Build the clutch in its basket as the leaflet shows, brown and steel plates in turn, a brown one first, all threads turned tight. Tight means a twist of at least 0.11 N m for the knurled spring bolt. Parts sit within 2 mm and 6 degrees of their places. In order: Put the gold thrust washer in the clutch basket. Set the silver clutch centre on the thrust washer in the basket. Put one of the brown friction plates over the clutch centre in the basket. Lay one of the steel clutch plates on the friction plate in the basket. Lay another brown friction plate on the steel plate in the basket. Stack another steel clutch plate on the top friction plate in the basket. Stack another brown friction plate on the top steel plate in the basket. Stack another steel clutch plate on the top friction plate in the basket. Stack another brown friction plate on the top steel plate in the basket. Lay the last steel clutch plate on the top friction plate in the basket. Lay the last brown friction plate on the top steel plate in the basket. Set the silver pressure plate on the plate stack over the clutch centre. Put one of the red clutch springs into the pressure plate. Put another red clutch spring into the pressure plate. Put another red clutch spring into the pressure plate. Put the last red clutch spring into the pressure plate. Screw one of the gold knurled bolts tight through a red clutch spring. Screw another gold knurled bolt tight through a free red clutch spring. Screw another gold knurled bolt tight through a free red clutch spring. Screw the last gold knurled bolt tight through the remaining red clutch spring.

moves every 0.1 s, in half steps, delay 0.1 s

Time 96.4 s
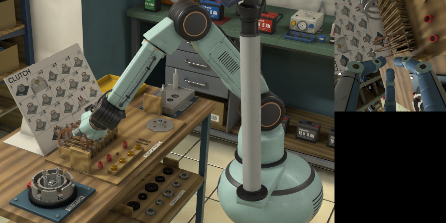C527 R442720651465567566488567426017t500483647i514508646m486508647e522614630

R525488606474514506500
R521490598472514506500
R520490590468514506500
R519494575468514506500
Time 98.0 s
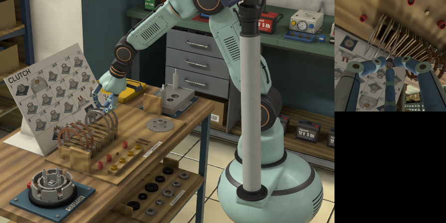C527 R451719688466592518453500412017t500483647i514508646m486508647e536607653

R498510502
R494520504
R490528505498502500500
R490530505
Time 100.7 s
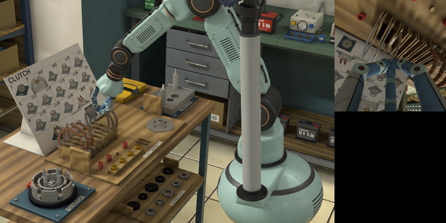C527 R448719690466592518453500412000t500491646i506504646m494505646e535607653

R515442453522490498500
R517444433528488496500
R511446421530486496500i492492494m508492494
R502452408532486496500
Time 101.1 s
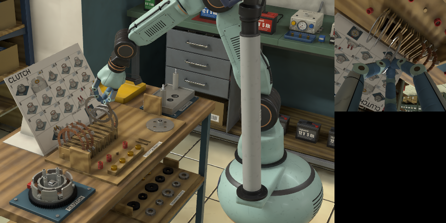C527 R451706678466589531460516410000t500491646i506504646m494505646e545602645

R495464401530486496500
R487476399528488496500
R483484397528488496500
R477490394528488496500
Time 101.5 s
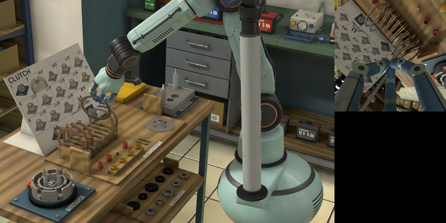C527 R450699657465581547470538412000t500491647i506504646m494504646e544602638

R475496396528488496500
R473504396528486496500
R471510398528486496500i493492495m507492494
R469516400528486498500
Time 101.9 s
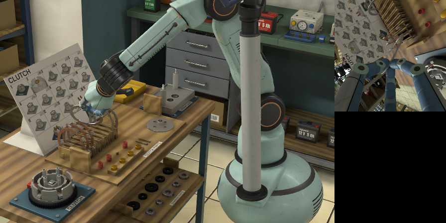C527 R444698635462570560480557420000t500491647i506504646m494504646e533607626

R466522404530486498500
R466530409532484496500
R468538418532484496500
R469542430532484496500
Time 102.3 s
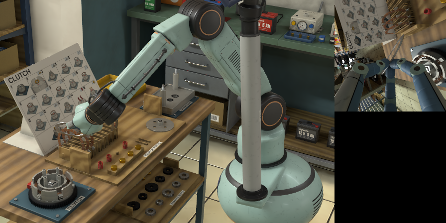C527 R437703615456556570490575434000t500490647i506503646m494504646e521619610

R470546440532484496500
R473550452532484496500
R478556462534484496500i494492495m506493495
R482558473532484498500
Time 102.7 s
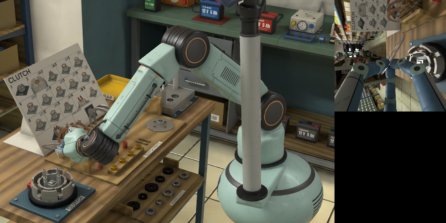C527 R430713603450540577500589454000t500490647i506503646m494504646e512634597

R485560479532484498500
R489560487532484496500
R490560493532484496500
R494548498526486498500
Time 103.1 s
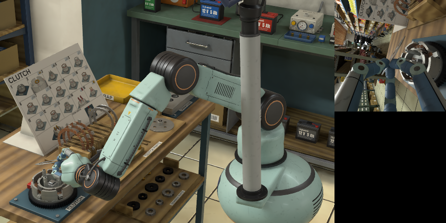C527 R427726599441523578507597477000t500490647i506503646m494504646e507649590

R498534498518490499500
R500518500510496499500
R500508500t500511494i495493496m505493496
hold
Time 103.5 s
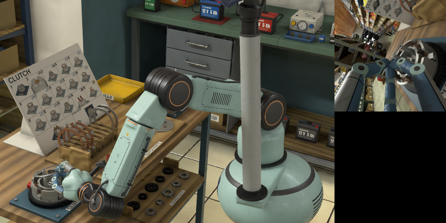C527 R427732599437514577509599489000t500490647i506503646m494504646e505654588

hold
hold
R498508502500500504500
R498520504500500506500
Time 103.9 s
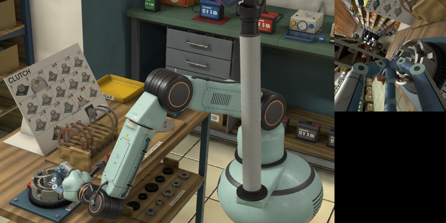C527 R427732599437514577509599489000t500490647i506503646m494504646e504655588

R498528504500502506500
R498528502
R500524500502500502500
R502518498
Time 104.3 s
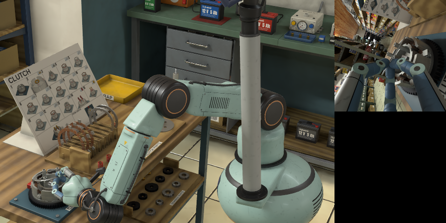C527 R426738599438512577505599489000t500490647i506503646m494504646e503660587

R502510498t500512494m504493497
R500504498
hold
hold
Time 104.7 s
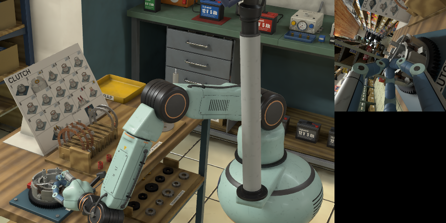C527 R426739599437511577505599490000t500490647i507502646m494503646e503661586

hold
R502502498
hold
R502502498
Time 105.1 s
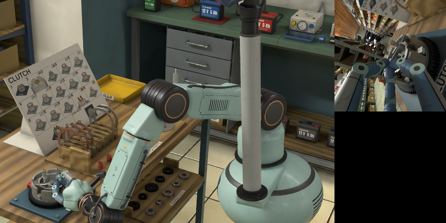C527 R427739599437511577505599490000t500490647i507502646m494503646e503661586

R500500498
hold
hold
Rt500510495i497495497m503494497
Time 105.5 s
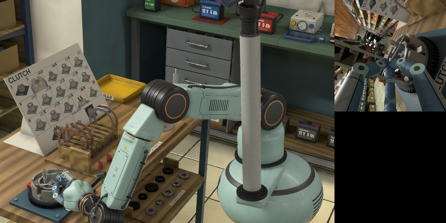C527 R427739599437511577505599490001t500489647i507503646m494504646e503661586

Rt500503498i499498499m501498499
Rt500499500i501501500m499501500
Rt500497500i503502500m497502500
Rt500496500i505503500m495503500
Rt500496499i506504500m494503500
Rt500498499i506505501
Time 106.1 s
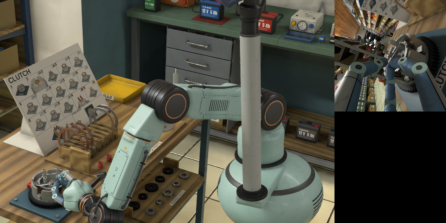C527 R427739599437511577505599490010t500485647i511504645m489506646e503662586

hold
Rt500501500i504505502
Rm500500501
Ri503505502m500500501
Ri503506502
Ri503506503
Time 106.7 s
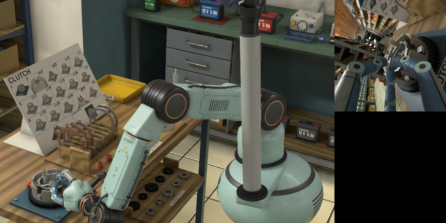C527 R427739598437511577505599490013t500485647i513506646m487508647e503661586

hold
Ri503506503
Ri502507502
hold
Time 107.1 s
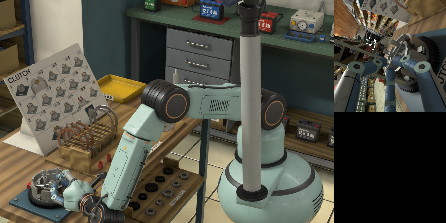C527 R427739598437511577505599490014t500485647i514506647m487508647e503661586

R500504500t500499500i503508502m499501500
R509502491i503508501
R517498483498502500500t500499500
R517488491490506499500
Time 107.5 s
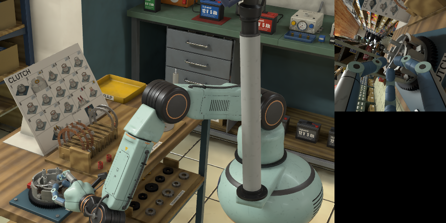C527 R429739597438512577505599489018t500484647i515511647m486509647e504661585

R511474509482510499500
R504464526474516496500i500499500
R501458542468518496500i498495499
R498458558466520496500
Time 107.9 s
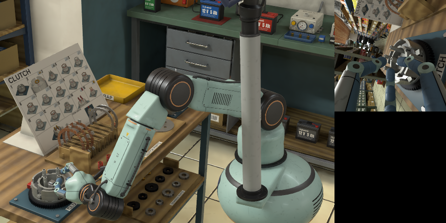C527 R430733601446527580505596471019t500484647i516512648m486509647e506649590

R499460572468520496500i498496499
R498462584468520496500
R500464590466520496500
R500466594466522496500
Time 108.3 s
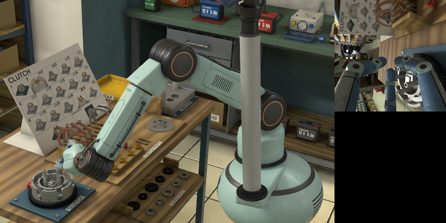C527 R430725619459548578501586448017t500484647i514508647m486509647e508634605

R499470596468520496500
R497472596468520496500
R500474594466520496500
R500478590466520496500
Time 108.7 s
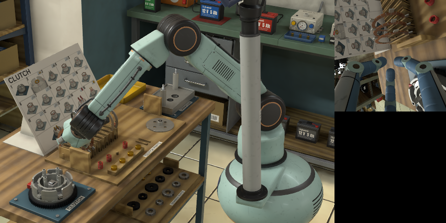C527 R431719639472567569494571429017t500484647i514508647m486509647e512623621

R500482588466520496500
R499486578468520496500
R499486570468520496500
R500490562468520496500
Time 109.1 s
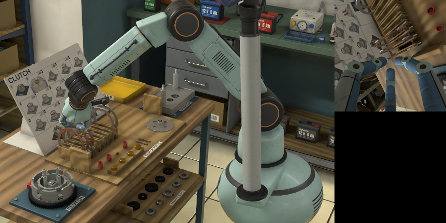C527 R431716656484583554484552416017t500484647i514508647m486509647e515619634

R500492556468518496500
R499496546468518496500
R499498538468520496500
R500502530468520496500
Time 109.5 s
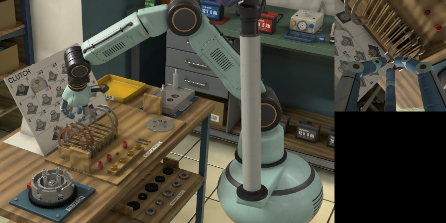C527 R431716666493594534472531409017t500484647i514508647m486509647e515620643

R499502522468518498500
R499502518466520498500
R499504514466520496500
R499506510472516496500
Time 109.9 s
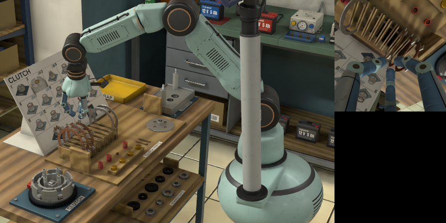C527 R431716669498599511459510409016t500484647i514508647m486509647e512623650

R500504506476512498500
R502502502486508499500
R502502500494504500500
hold
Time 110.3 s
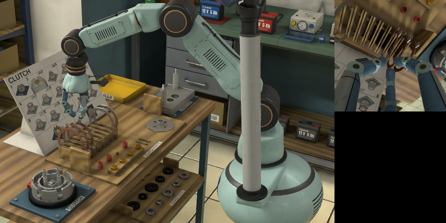C527 R431717669500600500453500412016t500484647i514508647m486509647e512624653

hold
hold
R498510502
R498522502
R498532502
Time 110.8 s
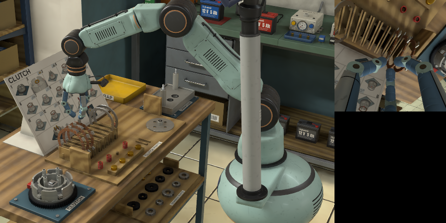C527 R431719670500600500453500412016t500484647i514508647m486509647e511625653

R500534500500500498500
R500530500
R500522500
R500512500
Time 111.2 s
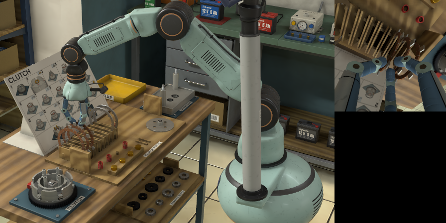C527 R431725670501600500453500412016t500484647i514508647m486509647e509628654

hold
hold
Rt500505500i495497500m505497500
hold
Rt500505500i495497500m505496500
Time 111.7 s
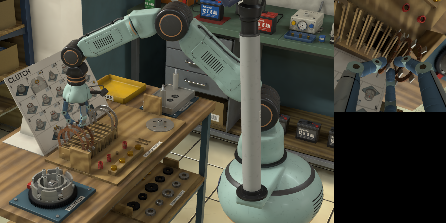C527 R431726670501600500453500412012t500486647i512507647m488508647e508628654

Rt500505500i495497500m505496500
Rt500501500i495497500m505496500
Rt500502499i497498498m503498498
R500502500t500506497i495496496m506496495
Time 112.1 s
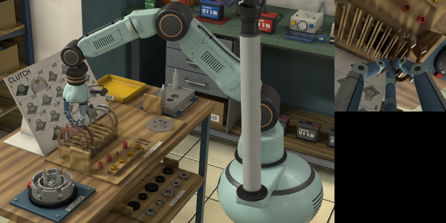C527 R431726670501600500453500412004t500488648i508505648m492505648e509628654

Rt500510495i492494494m509494493
Rt500510494i491493493m510493493
Ri491493494m509493494
Rt500509495
Rt500509496i492493495
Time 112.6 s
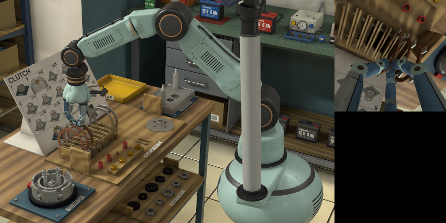C527 R431726670501600500453500412001t500490646i506504646m494504646e508628654

hold
R500496500
R500484500
R500468500
R500446500m508493494
R500428498502498500500
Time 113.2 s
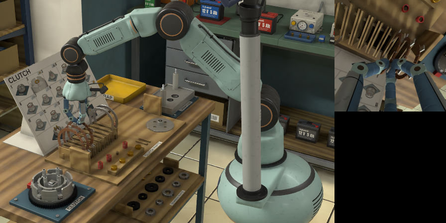C527 R431721670501600500453500412001t500490647i506504646m494504646e510626653

R501418488510494501500
R500412476518490501500i493493495m507492495
R498410464524486502500
R497416456528484500500i491494494m510494494
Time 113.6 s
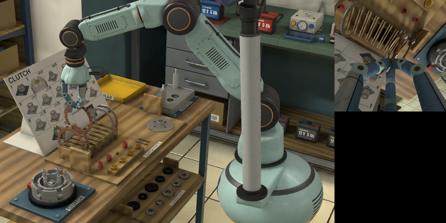C527 R430703667499600509458508410001t500490647i507504646m494504646e516619648

R496434444530484500500
R495456429532482500500
R495482420532482500500
R494502411532482500500
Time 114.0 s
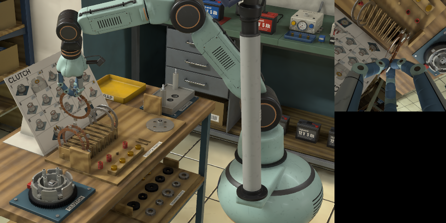C527 R429690654496595531470529409001t500490647i506504646m494504646e518616637

R494520409532482500500
R494534405532482502500
R494544405532482502500
R494552407532482500500
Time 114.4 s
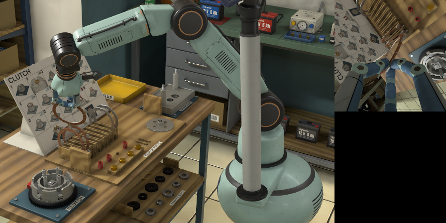C527 R428695634490585552482550415001t500490647i506504646m494504646e515620624

R494558413530482500500
R494562417530480502500
R495560423532480502500
R497558432530482502500
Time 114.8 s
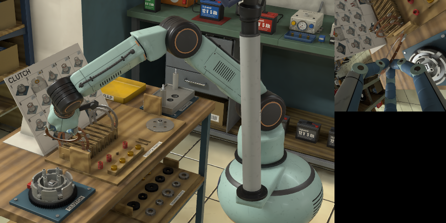C527 R427707616480570568493568427001t500490647i506504646m494504646e510630609

R498558440530482502500
R498558448532482500500
R499552456532482500500
R498548464530480502500
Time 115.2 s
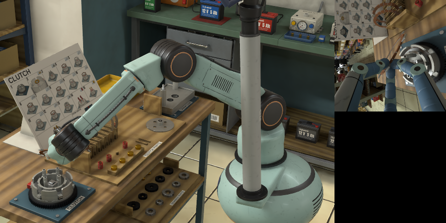C527 R426719604470553580501583445001t500490647i506504646m494504646e506643596

R500542474530480502500
R501538482532482502500
R501534486532482502500
R501528490530482502500
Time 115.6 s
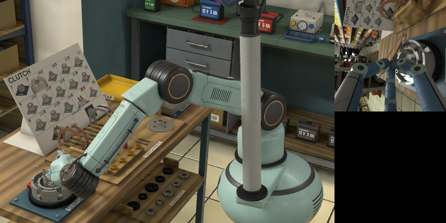C527 R426727599458533584507594466001t500490647i506504646m494504646e504653589

R500524494526484502500
R500518496522488501500
R502512498514492501500
hold
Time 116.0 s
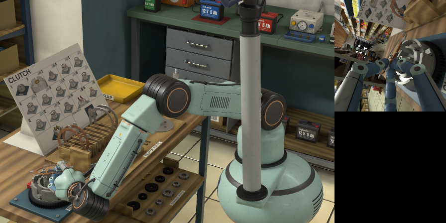C527 R425732598449518584509598485001t500490647i506504646m494504646e504659586

hold
hold
hold
R498508502498500498500
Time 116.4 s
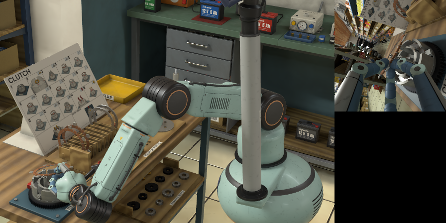C527 R426732598448517584509599486001t500490647i506504646m494504646e504659586

R496516502494500498500
R498522500
R498526500498498498500
R500524498m509493494
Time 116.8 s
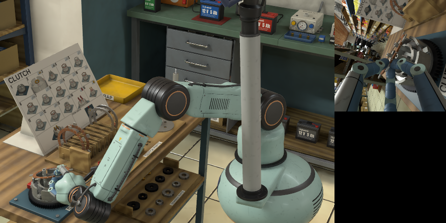C527 R425736598448520583510598483001t500490647i506504646m494504646e503661586

R500518498498500500500t500507497i493495496m507494496
R500510498t500502499i498498499m502498499
Rt500499500i501501500m499501500
Rt500497500i503502500m497502500
